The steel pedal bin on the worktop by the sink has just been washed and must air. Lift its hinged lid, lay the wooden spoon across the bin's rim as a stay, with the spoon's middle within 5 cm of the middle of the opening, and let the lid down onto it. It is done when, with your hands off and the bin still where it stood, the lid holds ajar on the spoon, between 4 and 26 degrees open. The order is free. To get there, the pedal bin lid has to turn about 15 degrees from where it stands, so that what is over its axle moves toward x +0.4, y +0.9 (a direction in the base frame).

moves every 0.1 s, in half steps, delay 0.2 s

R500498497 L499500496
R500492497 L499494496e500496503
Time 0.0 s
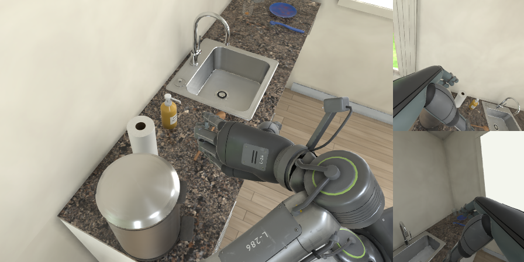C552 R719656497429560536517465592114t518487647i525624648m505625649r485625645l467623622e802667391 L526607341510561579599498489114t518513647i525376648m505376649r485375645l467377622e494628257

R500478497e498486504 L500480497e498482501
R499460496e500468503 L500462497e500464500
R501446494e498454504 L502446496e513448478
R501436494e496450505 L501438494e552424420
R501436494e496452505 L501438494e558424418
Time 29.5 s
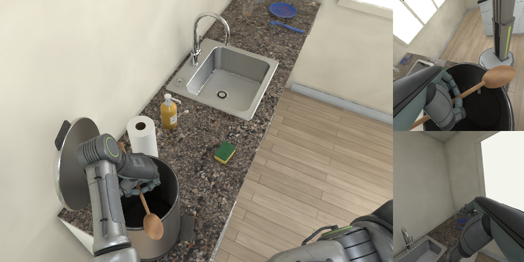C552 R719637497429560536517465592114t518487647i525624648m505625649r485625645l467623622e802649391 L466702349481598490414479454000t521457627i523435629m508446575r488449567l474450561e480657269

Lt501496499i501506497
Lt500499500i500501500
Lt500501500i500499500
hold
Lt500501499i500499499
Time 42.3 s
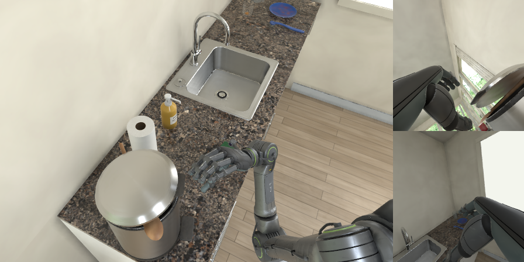C552 R720638497429560536517465592114t518487647i525624648m505625649r485625645l467623622e802649391 L513683350431531435535593507095t518501648i525388649m505388649r485388645l467388628e577753331

L509498496r500493500l499493496
hold
Ll499496498
hold
hold
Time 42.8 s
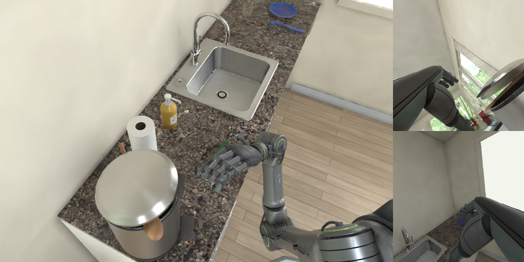C552 R719638497429560536517465592114t518487647i525624648m505625649r485625645l467623622e802649391 L518683350435536433539591511114t518512647i525376648m505376649r485375645l467381624e581752335

hold
hold
hold
hold
hold
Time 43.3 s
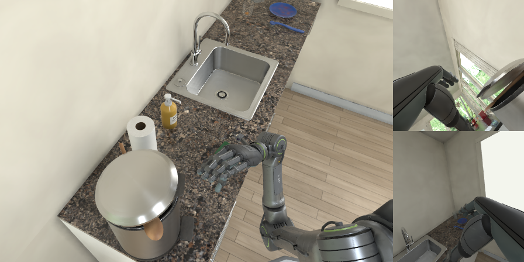C552 R719638497429560536517465592114t518487647i525624648m505625649r485625645l467623622e802649391 L518683350435536433539591511114t518513647i525376648m505376649r485375645l466377622e581752335

hold
hold
hold
hold
hold
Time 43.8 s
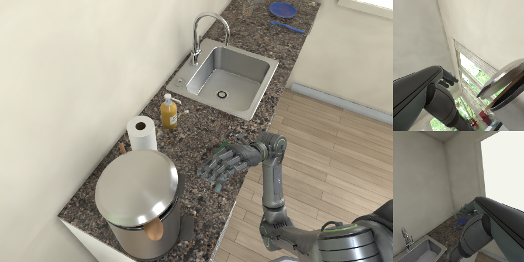C552 R719638497429560536517465592114t518487647i525624648m505625649r485625645l467623622e802649391 L518683350435536433539591511114t518513647i525376648m505376649r485375645l466377622e581752335

done
